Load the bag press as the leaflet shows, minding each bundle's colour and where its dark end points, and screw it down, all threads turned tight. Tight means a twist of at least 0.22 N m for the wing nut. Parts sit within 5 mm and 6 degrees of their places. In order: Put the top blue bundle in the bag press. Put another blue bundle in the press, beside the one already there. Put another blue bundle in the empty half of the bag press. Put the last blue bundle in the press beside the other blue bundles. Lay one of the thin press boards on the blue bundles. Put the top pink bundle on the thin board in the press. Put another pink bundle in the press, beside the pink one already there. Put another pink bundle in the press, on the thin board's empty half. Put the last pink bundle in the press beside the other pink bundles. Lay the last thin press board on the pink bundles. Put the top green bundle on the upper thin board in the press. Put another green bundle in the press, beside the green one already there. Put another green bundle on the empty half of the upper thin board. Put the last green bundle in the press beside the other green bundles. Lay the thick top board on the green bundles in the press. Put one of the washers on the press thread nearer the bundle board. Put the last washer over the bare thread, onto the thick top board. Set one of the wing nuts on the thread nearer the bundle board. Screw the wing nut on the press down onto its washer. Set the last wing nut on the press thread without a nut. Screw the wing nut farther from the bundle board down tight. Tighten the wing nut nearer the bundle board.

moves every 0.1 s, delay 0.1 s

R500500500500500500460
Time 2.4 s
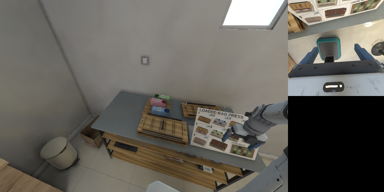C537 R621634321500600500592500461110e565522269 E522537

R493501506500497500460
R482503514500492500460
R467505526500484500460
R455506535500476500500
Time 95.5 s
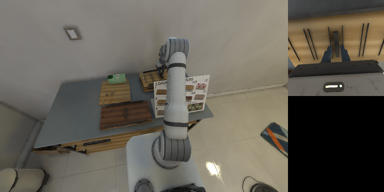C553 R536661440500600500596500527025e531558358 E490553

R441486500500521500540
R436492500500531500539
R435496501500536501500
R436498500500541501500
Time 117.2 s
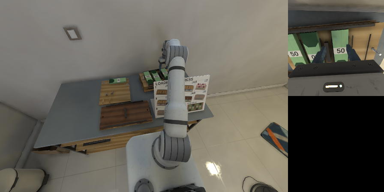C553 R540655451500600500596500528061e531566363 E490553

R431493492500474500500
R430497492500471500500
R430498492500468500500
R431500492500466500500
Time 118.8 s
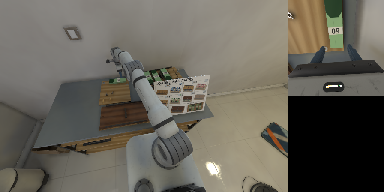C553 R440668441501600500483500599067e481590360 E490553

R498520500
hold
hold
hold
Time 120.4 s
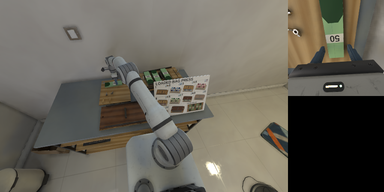C553 R429678431500600500478500598067e474588356 E490553

hold
hold
R499505499
R499511499
R499514499
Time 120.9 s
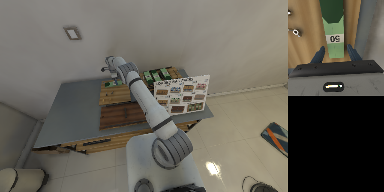C553 R428679431500600500478500598067e474589356 E490553

R500512500500500500481
R500507500
R500504500
hold
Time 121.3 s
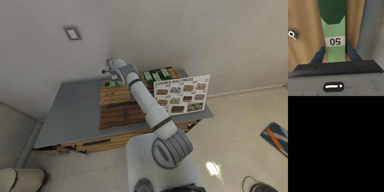C553 R428684431500600500478500598058e474592357 E490553

hold
hold
hold
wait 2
R500489499
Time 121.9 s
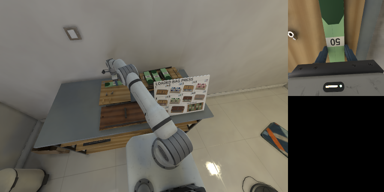C553 R428684431500600500478500598049e474592357 E490553

R501477499
R504459500
R510451501
R522446503500501500500
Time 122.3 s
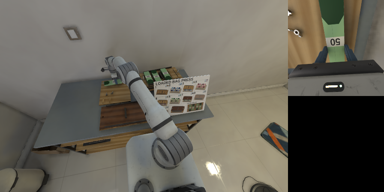C553 R429673431500600500478500598050e476582355 E490553

R535450503500503500500
R549460503500508500500
R558472504500513500500
R563484505499518500500
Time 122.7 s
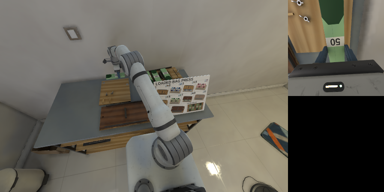C553 R445655432500600500485500599050e486565353 E490553

R565491505499521500500
R566496505500522499500
R566498505500523499500
R565499505500525500500
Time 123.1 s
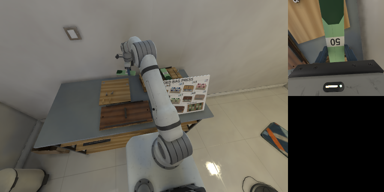C553 R467652433500600500510500600050e497558352 E490553

R566500505500526500500
R566499505500526500500
R566499505500527499500
R566499505500527500500
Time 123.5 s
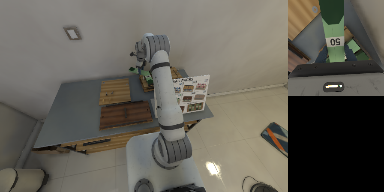C553 R497652435500600500548500588050e513552353 E490553

R566500505500526500500
R566499505500526500500
R565499505499525499500
R565500505499524499500
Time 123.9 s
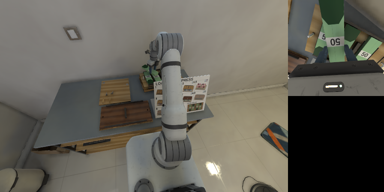C553 R523652437500600500576500564050e526552354 E490553

R566501505500523500500
R566502505501521500500
R565503504500518500500
R563508504500514500500
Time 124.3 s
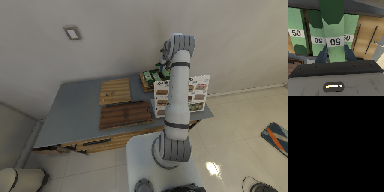C553 R549653439500600500592500538050e539556356 E490553

R559514505500510500500
R543518503
R526519502
R510513501
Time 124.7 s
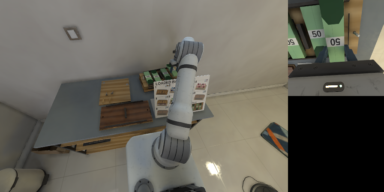C553 R570659440499600499596501527050e548564358 E490553

hold
hold
hold
hold
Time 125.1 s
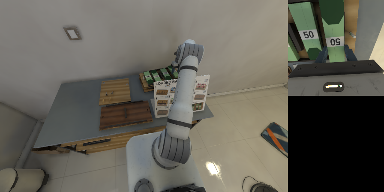C553 R572661441500600500596501527050e549565359 E490553

hold
R500504500
R500509500
R500512500
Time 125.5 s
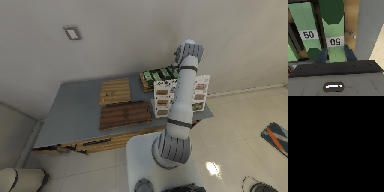C553 R572663441500600500596500527050e549565359 E490553

R499511500
R499508499
R500505499500500500511
R501502500
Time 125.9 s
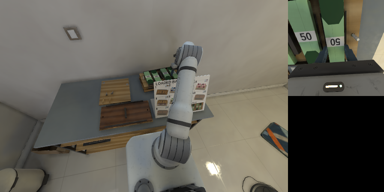C553 R571666440500600500596500527050e549567360 E490553

hold
hold
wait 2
R500489500
R498476499
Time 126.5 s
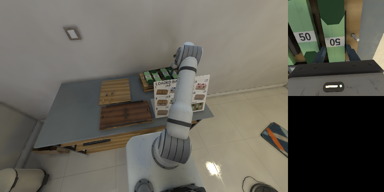C553 R572667441500600500596500527061e549567360 E490553

R489462494
R477458487
R462462479
R449473471500501500469
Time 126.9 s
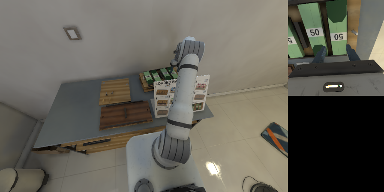C553 R566652437500600500596500527061e544554353 E490553

R441484467
R439491465500501500500
R439497465499501500500
R440499464499502500500
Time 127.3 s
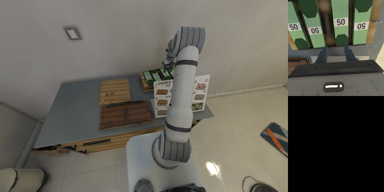C553 R543646425500600501597500526038e532540343 E490553

R440500463
R442499461500502501500
R443500458
R445500456500502501500
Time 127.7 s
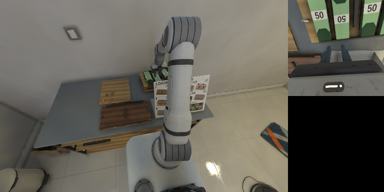C553 R522646412501600500597499524030e524534336 E490553

R446500454499502500500
R448499453499502500500
R450500451
R452500449500502501500
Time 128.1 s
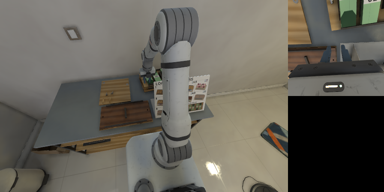C553 R498646392501600500598499521030e513526322 E490553

R454500447
R455500446499502501500
R456504446
R457510446499501500500
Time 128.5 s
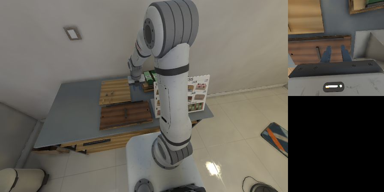C553 R479646371500600500598500519030e507521310 E490553

R460522449500501500500
R464533454
R472547464
R479554474
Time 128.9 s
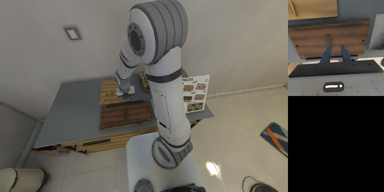C553 R464656351501600501598499518030e496523309 E490553

R488550486
R495538494
R499521499
hold
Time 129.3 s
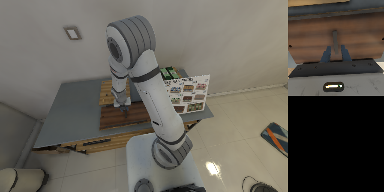C553 R460674346501600500598499518030e486532317 E490553

hold
hold
R500500500
R500504500
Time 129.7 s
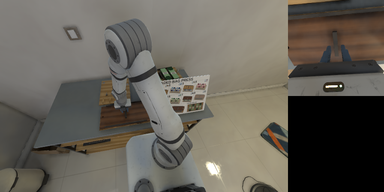C553 R459675346500600500598500518030e485532317 E490553

R500510500
R500514500
R500514500
R500511500500501500470
